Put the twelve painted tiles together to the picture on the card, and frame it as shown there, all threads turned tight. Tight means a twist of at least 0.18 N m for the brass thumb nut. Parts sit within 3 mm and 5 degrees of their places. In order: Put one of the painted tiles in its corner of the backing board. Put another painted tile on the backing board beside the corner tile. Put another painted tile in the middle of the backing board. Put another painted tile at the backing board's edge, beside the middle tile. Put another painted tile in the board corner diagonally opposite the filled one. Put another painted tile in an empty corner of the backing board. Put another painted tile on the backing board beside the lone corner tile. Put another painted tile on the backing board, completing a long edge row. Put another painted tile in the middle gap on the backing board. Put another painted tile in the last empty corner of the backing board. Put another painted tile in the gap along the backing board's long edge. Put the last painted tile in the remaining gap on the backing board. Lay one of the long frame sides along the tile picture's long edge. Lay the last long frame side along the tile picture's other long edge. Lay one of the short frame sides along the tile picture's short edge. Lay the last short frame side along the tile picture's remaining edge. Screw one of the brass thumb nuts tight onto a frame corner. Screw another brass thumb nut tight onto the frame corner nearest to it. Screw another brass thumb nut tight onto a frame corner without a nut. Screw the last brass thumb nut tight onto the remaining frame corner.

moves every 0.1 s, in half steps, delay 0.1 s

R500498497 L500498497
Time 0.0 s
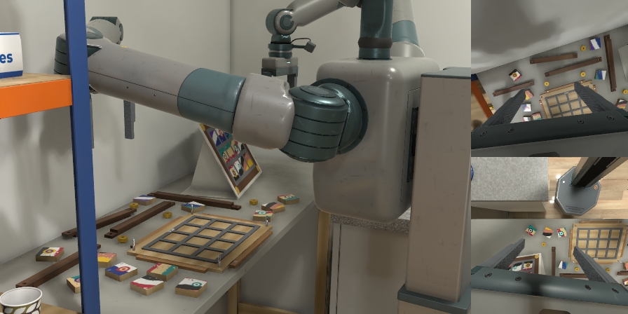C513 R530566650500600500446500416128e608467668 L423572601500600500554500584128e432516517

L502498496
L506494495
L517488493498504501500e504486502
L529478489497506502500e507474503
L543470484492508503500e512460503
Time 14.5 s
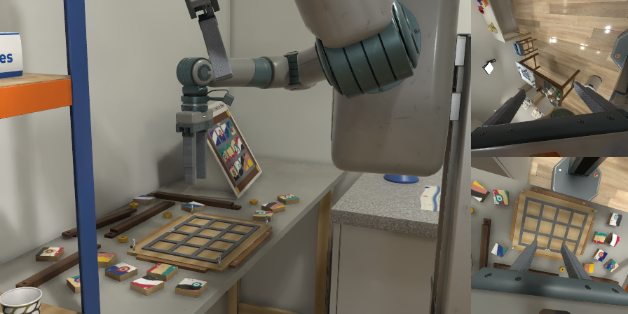C513 R475595598500600495469495405064e544530652 L493505443523564426519571567128e492411425

R480500485509492501500e460496486
R487498487506494500500e472498491
R493498492
hold
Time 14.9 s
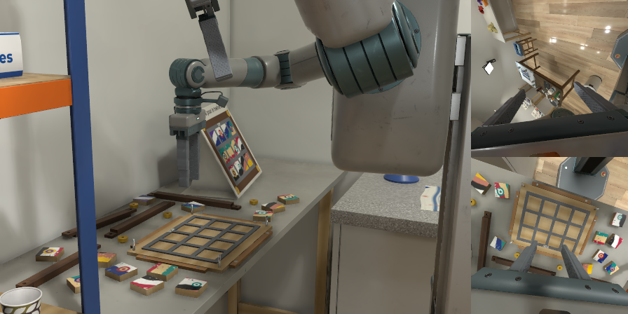C513 R472596596500600499473500404064e537530650 L493505443523564426519571567128e492411425

hold
hold
R487504487
R472512472501498502500
R445526449
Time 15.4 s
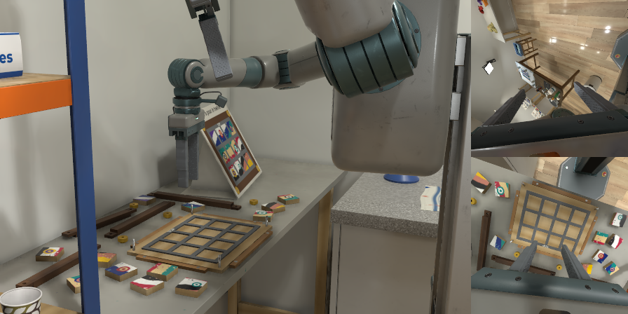C513 R471596596500600500474500404064e536530650 L493505443523564426519571567128e492411425

R420538430500496500500
R402546415500496500500
R393550407500494500500
R390552404501494502500
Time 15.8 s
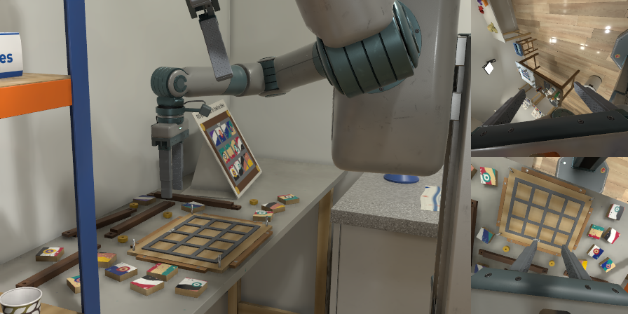C513 R462600588500600500475500403064e523535642 L493505443523564426519571567128e492411425

R389552402501494502500e391532401
R389552402501494504500e396528396
R390552404
R399554412501496504500
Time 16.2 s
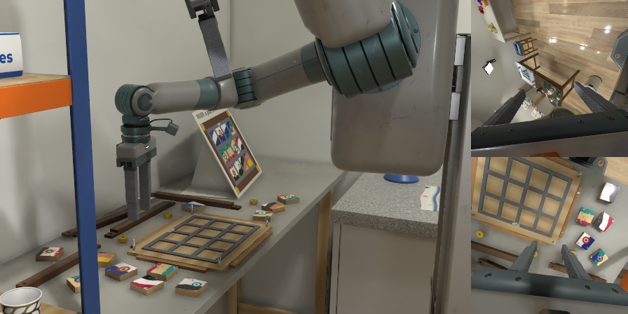C513 R442610572501600500478500402064e506540627 L493505443523564426519571567128e493411425

R411556422501496502500
R437554445501496502500
R461546467
R482534485
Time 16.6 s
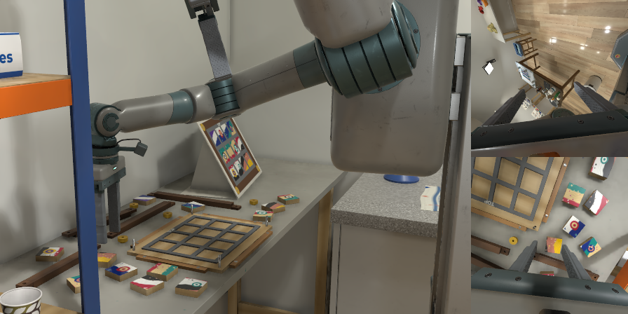C513 R428618560501600500480500402064e494545611 L493505443523564426519571567128e493411425

R494524494
R499514498
hold
R502504499
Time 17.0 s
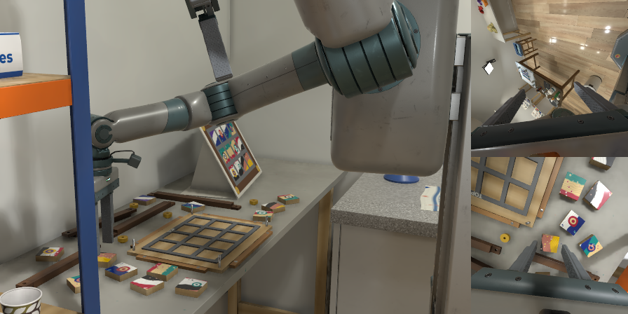C513 R425624557500600500481500402064e493547608 L493505443523564426519571567128e493411425

hold
hold
R502498499
hold
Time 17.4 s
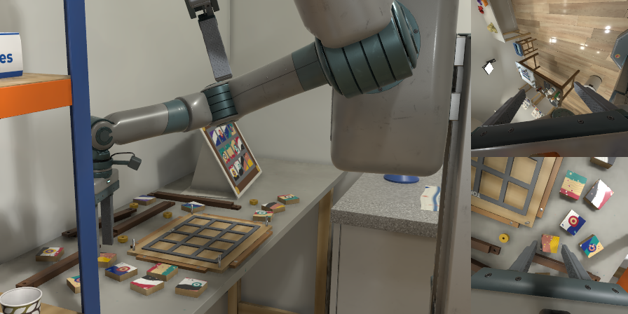C513 R425625557500600500481500402064e493547608 L493505443523564426519571568128e493411425

hold
hold
hold
R503496501
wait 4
R502512499
R503526501
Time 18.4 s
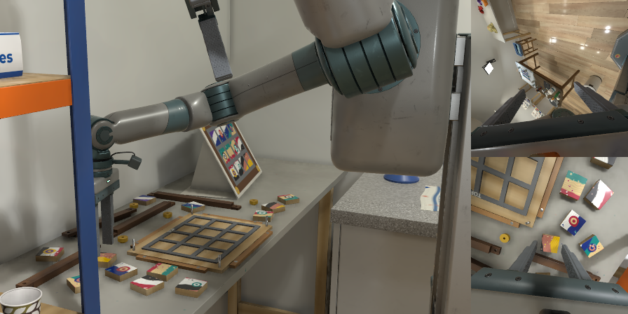C513 R425624557500600500481500402064e493547608 L493505443523564426519571567128e493411425

R503532501
R502530499
hold
R502510499501500502460
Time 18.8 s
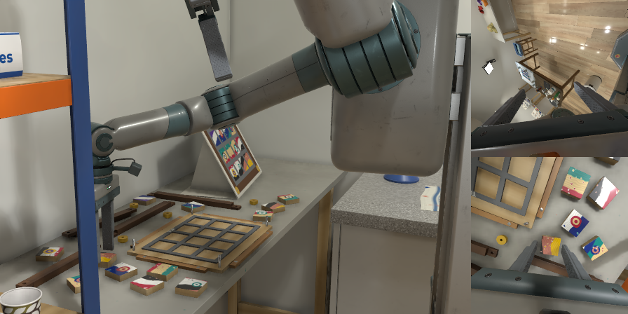C513 R425629557500600500481500402064e493549607 L493505443523564426519571567128e493411425

R503502501500500500460
R503500501500500500460
R503500501500500500490
R502496499500500500490
